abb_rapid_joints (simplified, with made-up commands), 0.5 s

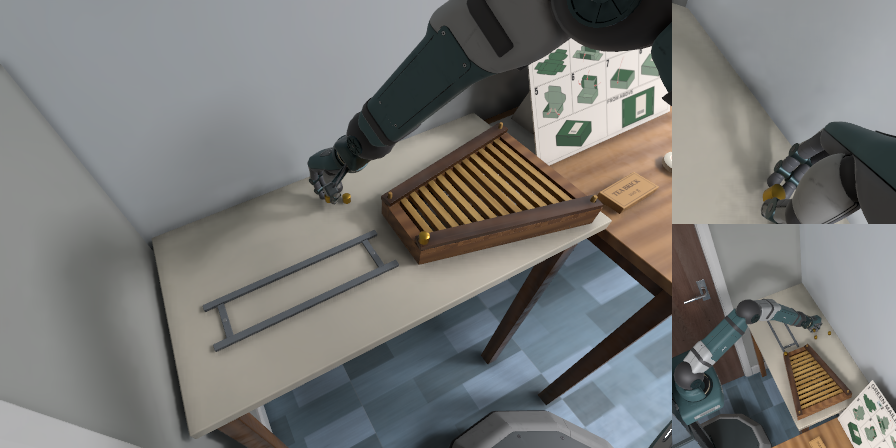R joints -11 62 81 0 0, 718 148 30, 0 0 -100, 98 20 0, 9, tips 16 34 124, 24 59 125, 6 58 126. Torso joints 686. Base. Camera 222 357 594, 58 -25 -78, -49 -87 -9
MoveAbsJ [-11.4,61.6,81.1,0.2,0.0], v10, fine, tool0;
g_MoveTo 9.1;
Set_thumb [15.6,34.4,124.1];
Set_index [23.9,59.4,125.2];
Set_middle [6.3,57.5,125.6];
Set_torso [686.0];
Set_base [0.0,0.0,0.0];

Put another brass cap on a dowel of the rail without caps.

MoveAbsJ [-11.1,52.2,86.0,4.6,0.2], v150, fine, tool0;
g_MoveTo 0.0;
Set_thumb [16.3,43.1,121.5];
Set_index [23.4,54.5,123.9];
Set_middle [6.2,52.8,123.7];
